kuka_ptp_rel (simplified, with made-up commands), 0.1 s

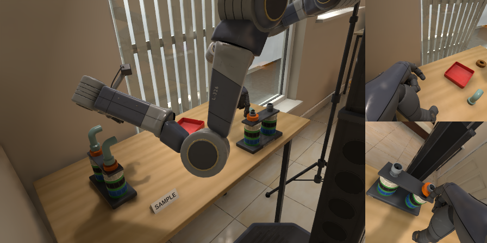R joints 20 69 -105 86 106 -83 -105, 300 -34 134, 0 0 -100, -98 18 0, 51, tips 15 1 124, 14 90 125, 7 43 74, -10 40 66, -21 39 60. L joints 85 31 -55 90 74 -90 -16, 423 321 201, -11 -60 -80, -99 17 0, 43, tips 15 -7 120, 15 -86 120, 6 -43 74, -10 -40 66, -21 -39 60. Torso joints 656. Base. Camera -208 634 534, 70 -54 -46, -65 -76 -9

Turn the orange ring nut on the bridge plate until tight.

R: PTP_REL {A1 1.63, A2 -0.10, A3 -0.65, A4 1.62, A5 -0.53, A6 0.10, A7 0.18}
R: GRIP(50.7)
L: PTP_REL {A1 -0.04, A2 0.06, A3 0.03, A4 -0.11, A5 0.05, A6 0.01, A7 -0.05}
L: GRIP(42.9)
